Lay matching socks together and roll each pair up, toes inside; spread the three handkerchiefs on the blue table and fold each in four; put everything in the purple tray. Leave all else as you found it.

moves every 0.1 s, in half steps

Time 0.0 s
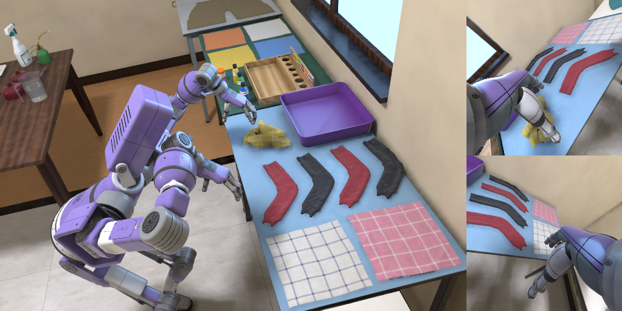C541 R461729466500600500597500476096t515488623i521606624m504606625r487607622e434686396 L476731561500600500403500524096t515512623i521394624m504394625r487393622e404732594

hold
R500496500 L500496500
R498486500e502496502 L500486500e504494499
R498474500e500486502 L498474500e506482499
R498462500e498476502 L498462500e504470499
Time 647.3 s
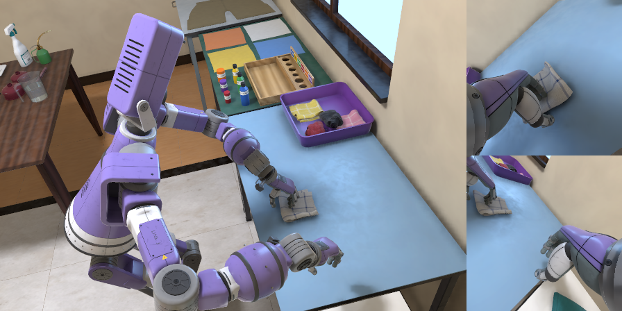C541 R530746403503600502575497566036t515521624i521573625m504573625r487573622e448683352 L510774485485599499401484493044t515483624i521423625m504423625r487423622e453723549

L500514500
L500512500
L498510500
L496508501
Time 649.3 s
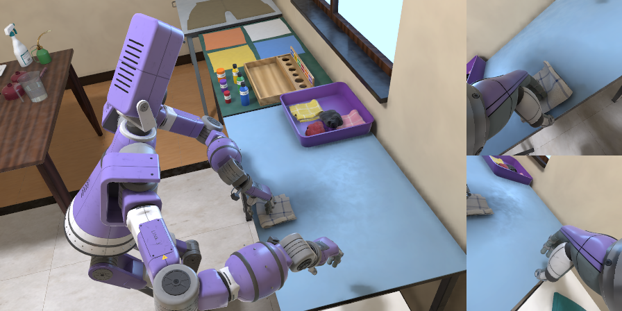C541 R530746403503600502575497566036t515521624i521573625m504573625r487573622e448683352 L488775479486599498402486485044t515483624i521423625m504424625r487423622e445731548

L462506494501496504500
L462506493
L464508492500496502500
L466508492
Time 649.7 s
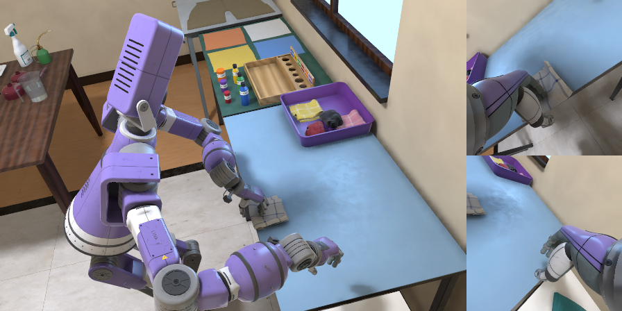C541 R530746403503600502575497566036t515521624i521573625m504573625r487573622e448683352 L482775478486599497402486483044t515483624i521424625m504424625r487423622e443733548

L473506495501498504500
L479506498
hold
L494506499m499499500
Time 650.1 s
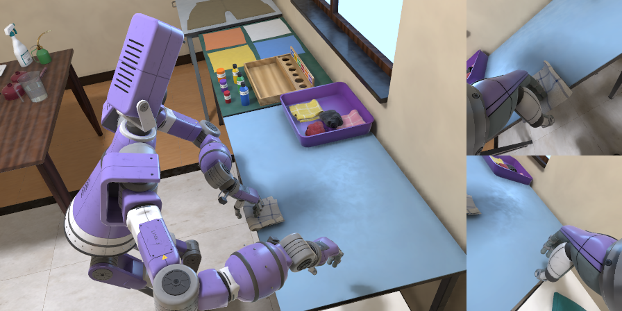C541 R530746403503600502575497566036t515521624i521573625m504573625r487573622e448683352 L478775477486599497403485482044t515483624i521424625m504424625r487423622e442734547

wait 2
Lm500500501
L500500500500500500500t500501500i501500500m500499501r500499500
L496498501501500496500
L494498501503498491500i500499500
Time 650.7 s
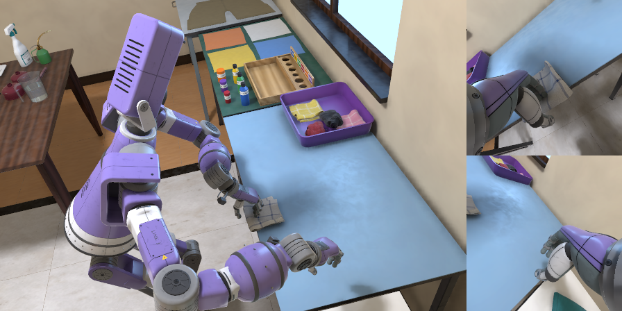C541 R530746403503600502575497566036t515521624i521573625m504573625r487573622e448683352 L477774477488599498403488481045t515483624i522424625m504423626r487422622e442734547

L492502501503498483500m500499500
L492506499505500473500
L492508499506500466500m500500499
L493508497506500466500
